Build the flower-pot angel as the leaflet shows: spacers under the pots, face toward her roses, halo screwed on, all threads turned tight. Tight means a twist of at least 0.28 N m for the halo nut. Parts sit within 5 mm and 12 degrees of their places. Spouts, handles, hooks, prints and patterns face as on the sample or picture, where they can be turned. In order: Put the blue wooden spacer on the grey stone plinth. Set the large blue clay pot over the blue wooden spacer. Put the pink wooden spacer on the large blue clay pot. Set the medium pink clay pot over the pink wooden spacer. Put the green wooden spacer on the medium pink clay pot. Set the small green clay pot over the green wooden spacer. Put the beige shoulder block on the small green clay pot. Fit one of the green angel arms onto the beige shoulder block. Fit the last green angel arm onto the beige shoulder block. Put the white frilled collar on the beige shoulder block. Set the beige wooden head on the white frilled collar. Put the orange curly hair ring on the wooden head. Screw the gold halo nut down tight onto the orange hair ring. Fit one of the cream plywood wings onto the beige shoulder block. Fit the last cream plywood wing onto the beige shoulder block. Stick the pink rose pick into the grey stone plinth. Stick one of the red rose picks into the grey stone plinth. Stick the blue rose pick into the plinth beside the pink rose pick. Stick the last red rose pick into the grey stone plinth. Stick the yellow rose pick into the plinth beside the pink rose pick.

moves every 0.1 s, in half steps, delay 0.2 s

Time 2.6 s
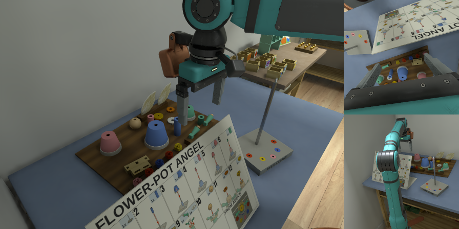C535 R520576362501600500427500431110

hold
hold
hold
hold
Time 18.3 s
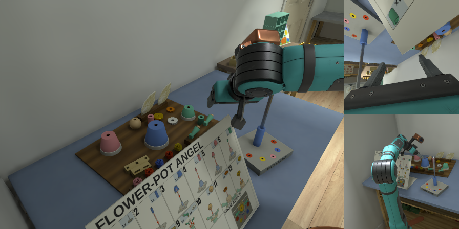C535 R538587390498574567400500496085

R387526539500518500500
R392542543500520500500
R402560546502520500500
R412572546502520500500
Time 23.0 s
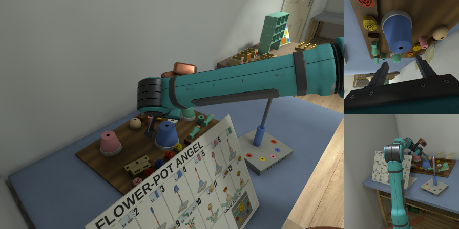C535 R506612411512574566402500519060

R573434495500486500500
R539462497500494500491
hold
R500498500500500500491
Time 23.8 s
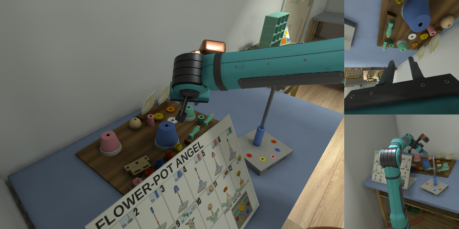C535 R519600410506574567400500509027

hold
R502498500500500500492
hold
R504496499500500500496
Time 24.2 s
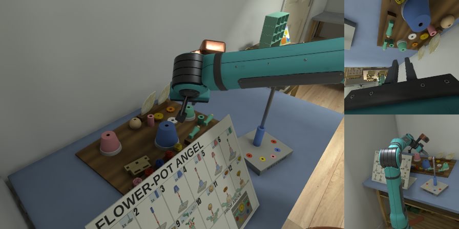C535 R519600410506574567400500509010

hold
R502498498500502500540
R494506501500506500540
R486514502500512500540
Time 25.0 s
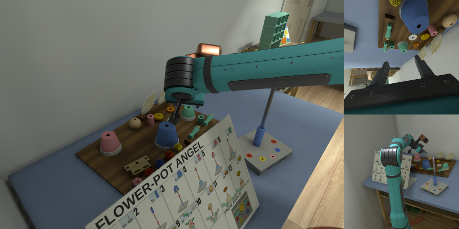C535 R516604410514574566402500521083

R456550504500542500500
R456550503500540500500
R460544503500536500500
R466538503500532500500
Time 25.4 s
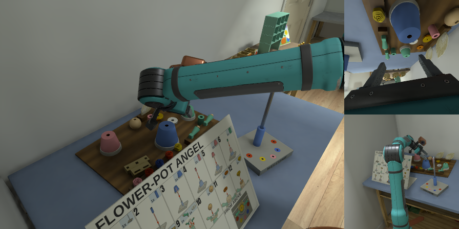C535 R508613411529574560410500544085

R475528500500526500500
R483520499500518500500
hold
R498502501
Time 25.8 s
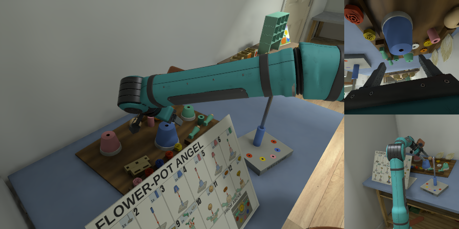C535 R502620411540574554419500559085

hold
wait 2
R503498501
R502512499
R502526499
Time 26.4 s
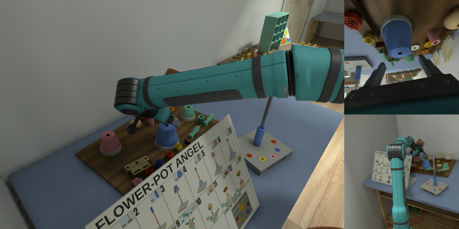C535 R502620411540574554419500559085

R502542499
R502546499
R502542499
R502530499
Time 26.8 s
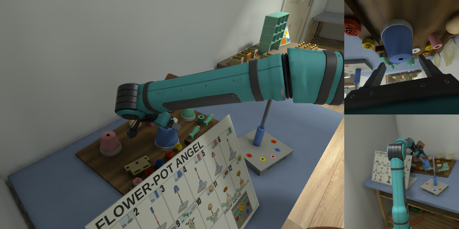C535 R502627411540574554419500559085

R503516501
hold
hold
R502498499500502500491
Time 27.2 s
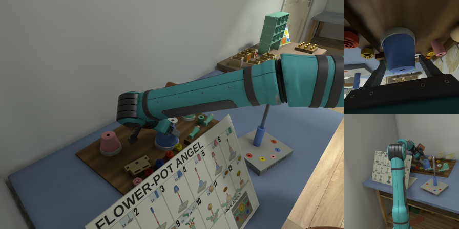C535 R501631411540574554419500559085

hold
R502498499500500500491
hold
R504496498501500502491
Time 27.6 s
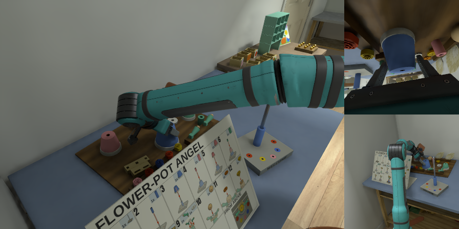C535 R501631411540574554420500560069

hold
R502496499
hold
hold
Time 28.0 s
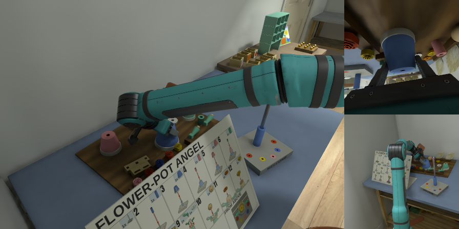C535 R501631411540574554420500560068

hold
R503480501
R504462500500498500500
R510438503500492500500
R521426504500484500500
R543414505500478500500
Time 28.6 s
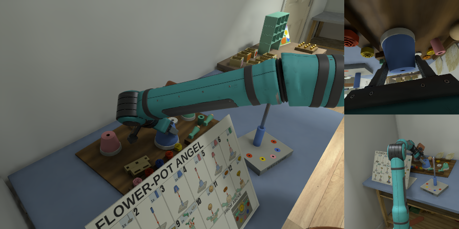C535 R502626411539574555419500559068

R566408500501472502500
R583406497501468502500
R590406494501466502500
R593410493500468500500
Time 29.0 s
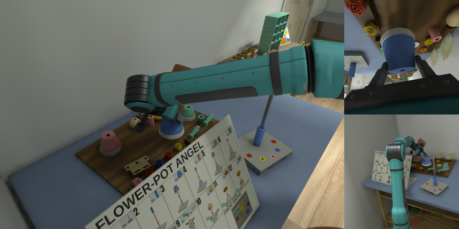C535 R511611412530574560411499545068

R594412492500468500500
R594412492500468500500
R594410493502468500500
R594410491502468500500
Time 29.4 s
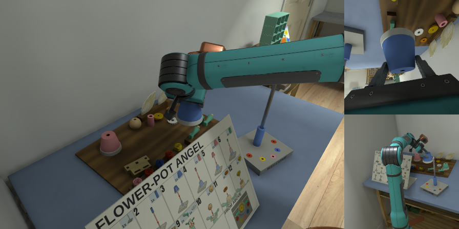C535 R527596411517574565404500526068

R595412490500468500500
R595410491500468500500
R592410489500468502500
R592408487502468500500
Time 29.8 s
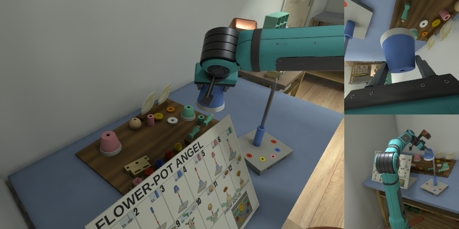C535 R541582409506574567400500509068

R590408487502468500500
R581414487502472501500
R570424487500474500500
R555440488500480500500
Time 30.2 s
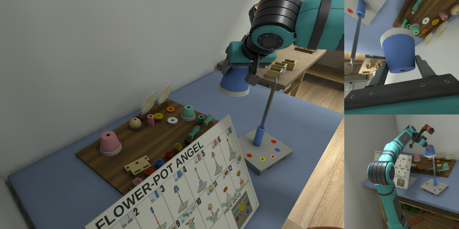C535 R559565407491574567401499487068

R539456491500486500500
R521474495
hold
R504496497500498500500
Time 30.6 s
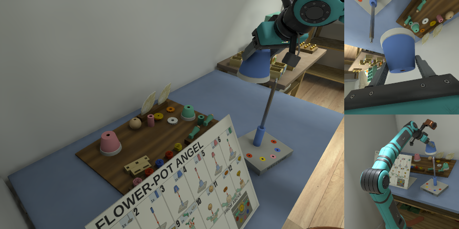C535 R566557406484574565403499478068

hold
hold
R501496498
hold
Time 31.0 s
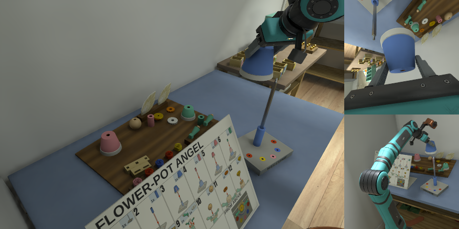C535 R567556405484574565403499477068

hold
R501498498
R499498497
hold
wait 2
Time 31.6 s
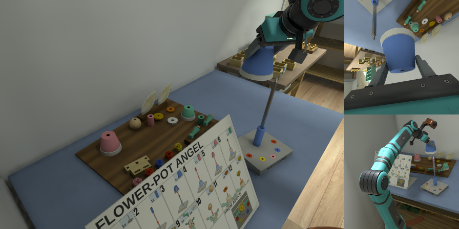C535 R566556405484574565403499477068

R522498498
R544498499
R570498497
R583498495503500499500
R573514496
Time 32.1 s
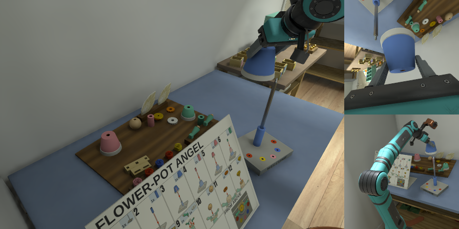C535 R570557405484574565403499477068

R552528497
R526544498
R513548498
R505552498
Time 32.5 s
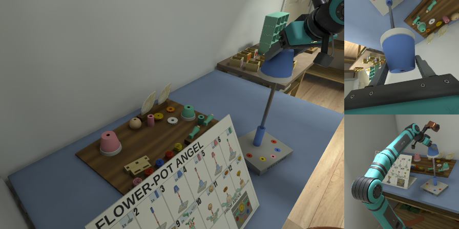C535 R582561405484574566403500476068

R501552498
R501554498
R502552496
R502548496
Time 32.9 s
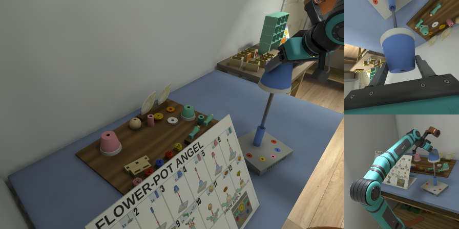C535 R582570405484574566403500477068

R501542498
R501534498
R501530498
R502526496
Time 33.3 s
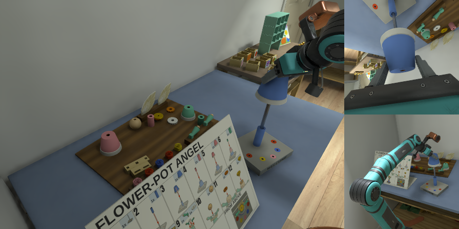C535 R582578405484574566403500477068

R502528496
R503536499
R503548499
R503566499
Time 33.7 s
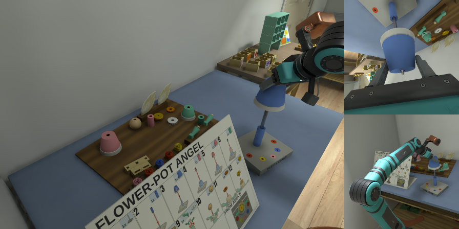C535 R582583405484574566403500477068

R501578498
R501584498
R501586498
R501586498
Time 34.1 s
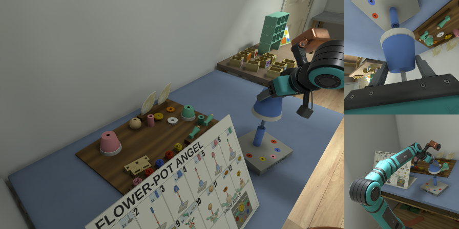C535 R582597405484574566403500477068

R501586498
R501586498
R502582496
R502572496
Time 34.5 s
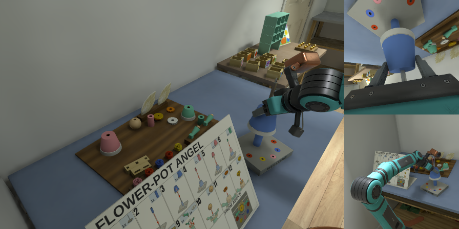C535 R582611405484574566403500477068

R502556496
R501538498
R501526498
hold
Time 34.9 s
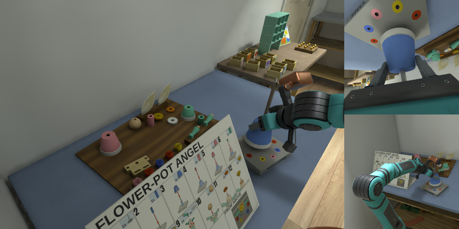C535 R582624405484574566403500477068

R501504498
hold
hold
hold
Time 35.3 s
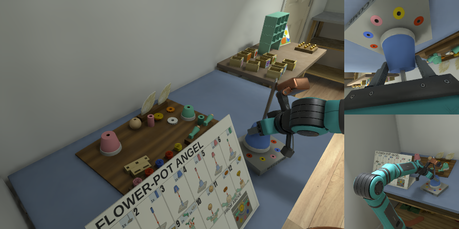C535 R582626405484574566403500477068

R503498499500500500515
hold
hold
hold
R503492490
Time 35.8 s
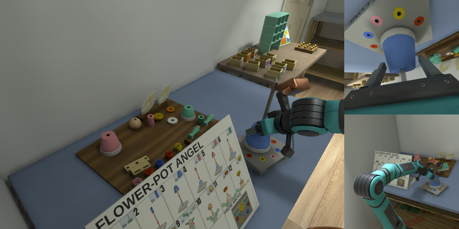C535 R583626405484574566403500477083

R505480478
R510466460
R515454447
R514438444500502500500
R514422453499506502500
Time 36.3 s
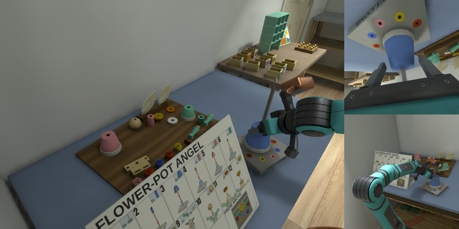C535 R584620398484574566403500477083

R511402465499508502500
R510386476500512500500
R505372482500512500491
R498370486498514499500
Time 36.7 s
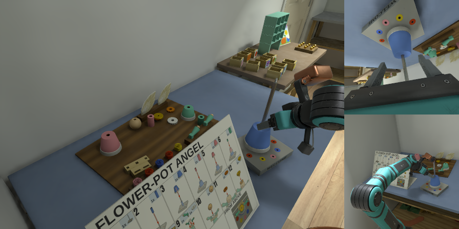C535 R586606392487574566402500481083

R477380496498514499491
R445400511500516500500
R412432529500514500491
R391466540500512500500
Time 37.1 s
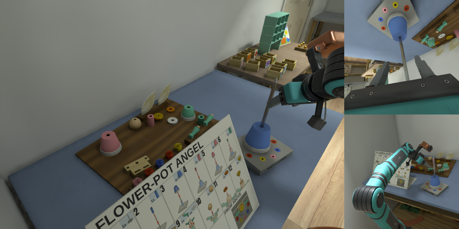C535 R583585391493574567401500489065

R381496547500508500491
R378516549
R379526549502504501494
R382530549
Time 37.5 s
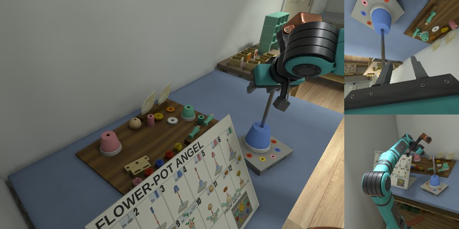C535 R563582399497574567400500495047

R385530548500504500500
R385530549500504500500
R384532549
R385534548502504501500
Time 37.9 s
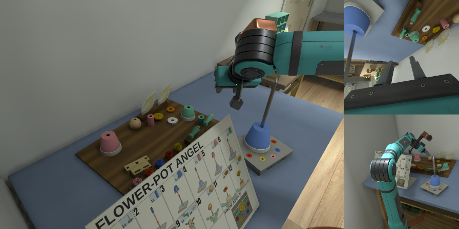C535 R540588409499574567400500498041

R387538550
R391544550499504502500
R394550551499504502500
R398558550500506502500
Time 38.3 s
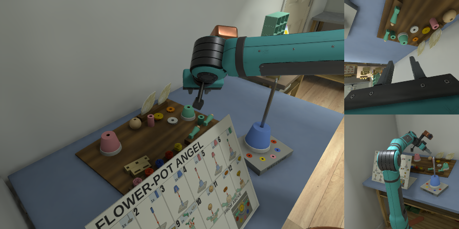C535 R522594417500574567400500500041

R401564549502506500500
R406572549502508500500
R413576550500508500500
R418582550500508500500
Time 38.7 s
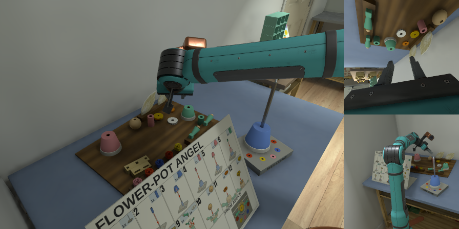C535 R504605425503574567400500504041

R425582548500508502500
R433580543500506502500
R447566536500506502500
R461550526
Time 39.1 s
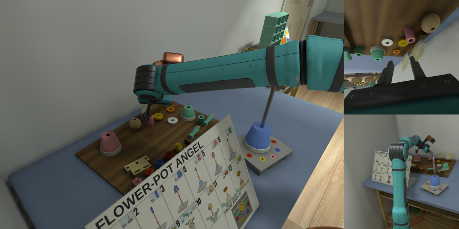C535 R488622435507575566400500510041

R477530517502504500500
R491514509
hold
R502496500
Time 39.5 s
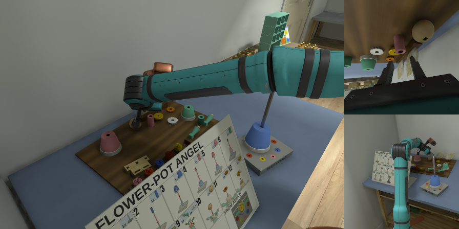C535 R484628438508574567401500512041

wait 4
R504496501
hold
hold
R502512500
R502530500
R502548500
